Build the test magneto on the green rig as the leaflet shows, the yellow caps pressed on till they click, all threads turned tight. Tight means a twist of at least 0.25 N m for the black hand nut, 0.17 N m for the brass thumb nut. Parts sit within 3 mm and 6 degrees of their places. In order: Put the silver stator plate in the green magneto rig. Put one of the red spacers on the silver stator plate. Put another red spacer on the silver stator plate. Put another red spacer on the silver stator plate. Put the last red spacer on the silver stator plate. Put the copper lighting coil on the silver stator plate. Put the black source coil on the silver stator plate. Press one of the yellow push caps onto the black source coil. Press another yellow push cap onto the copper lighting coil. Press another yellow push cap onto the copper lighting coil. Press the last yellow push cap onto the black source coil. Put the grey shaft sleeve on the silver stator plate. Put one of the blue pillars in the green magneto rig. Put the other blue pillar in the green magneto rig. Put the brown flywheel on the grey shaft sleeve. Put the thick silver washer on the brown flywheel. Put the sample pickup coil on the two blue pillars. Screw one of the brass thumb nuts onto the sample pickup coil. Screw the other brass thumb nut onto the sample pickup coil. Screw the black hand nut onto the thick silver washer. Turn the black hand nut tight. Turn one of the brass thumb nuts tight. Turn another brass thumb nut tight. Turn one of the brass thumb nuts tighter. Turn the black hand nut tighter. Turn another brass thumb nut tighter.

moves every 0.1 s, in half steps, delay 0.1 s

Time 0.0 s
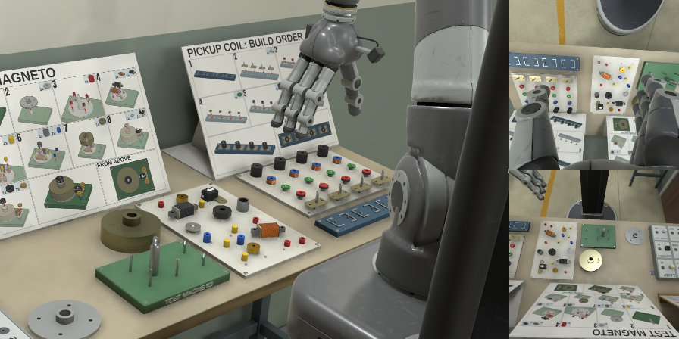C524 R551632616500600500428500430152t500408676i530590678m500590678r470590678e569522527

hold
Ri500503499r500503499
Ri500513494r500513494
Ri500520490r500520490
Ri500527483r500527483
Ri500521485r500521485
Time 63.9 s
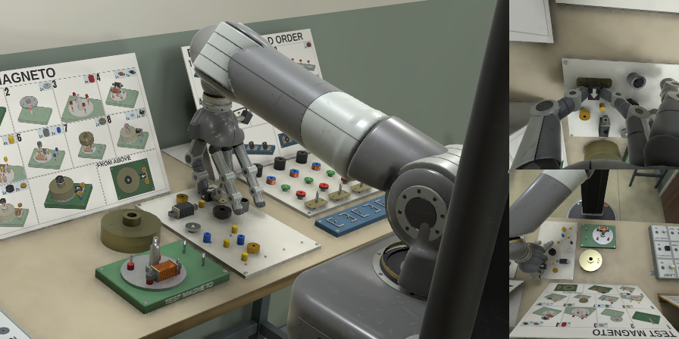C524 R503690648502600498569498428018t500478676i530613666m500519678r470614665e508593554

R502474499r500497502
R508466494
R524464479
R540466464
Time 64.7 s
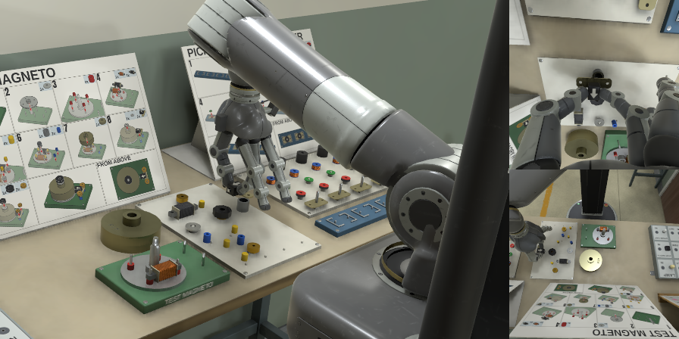C524 R520680633501600499569498428018t500478676i530611667m500519678r470611667e505575543

R558512448
R542526461e494498490
R522532479
R508528492
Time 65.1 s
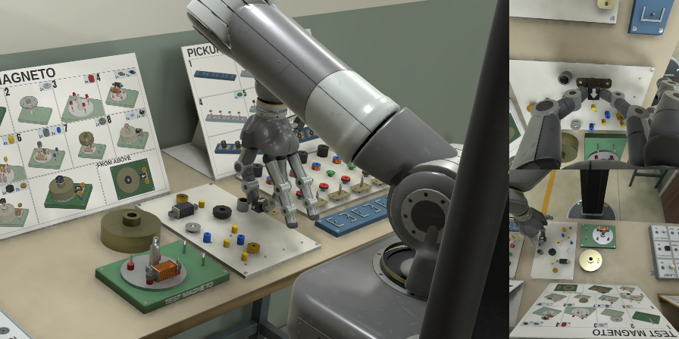C524 R529684625501600499569498428018t500478676i530611667m500519678r470611667e504572540

R502516499
hold
hold
hold
R500510500
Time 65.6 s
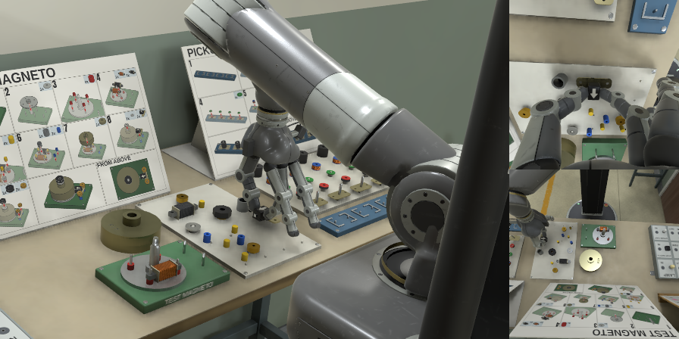C524 R530686625502600498569498428018t500478676i530611667m500519678r470611667e503574541

R500518498
R500518498
R500512500
R500506500
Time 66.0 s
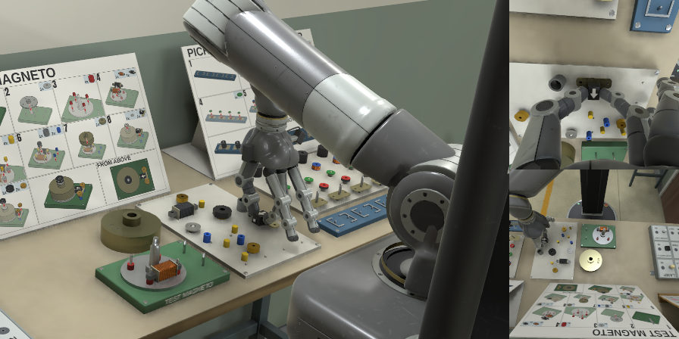C524 R530690624502600498569497428018t500478676i530611667m500519678r470611667e503576541

R500502500
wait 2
Rt500502499m500497499
Rt500501500m500499500
Rt500498500m500502500
Rt500497500m500503500
Rt500495500m500504500
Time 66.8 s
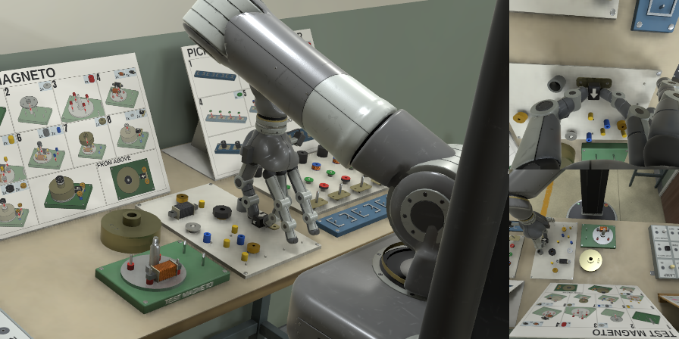C524 R530690624502600498569498428021t500477676i530611667m500521679r470611667e503576541

Rt500495500i500504497m500505500r500504497
Rt500495500i500508494r500508494
Rt500496500i500510492m500501499r500510493
R500496500t500496500i500509493r500509493
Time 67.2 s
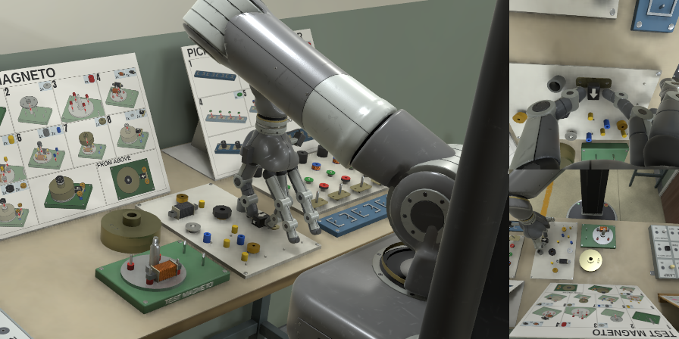C524 R530690624502600498569498428030t500472676i530618662m500525678r470619662e503576541

R500486500
R500478500t500501500i500503497r500502498
R500476500i500501499r500505496
R500482500i500501499
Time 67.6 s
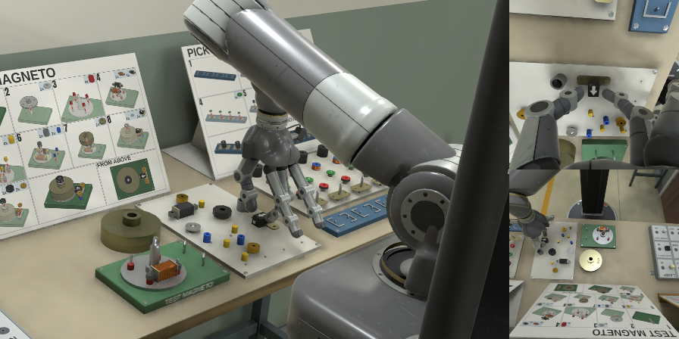C524 R530686624502600498569498428030t500471676i530624658m500525678r470622659e503573540

Rr500503497
Rt500501500
hold
hold
R493486504500502500500t500504500m500496500
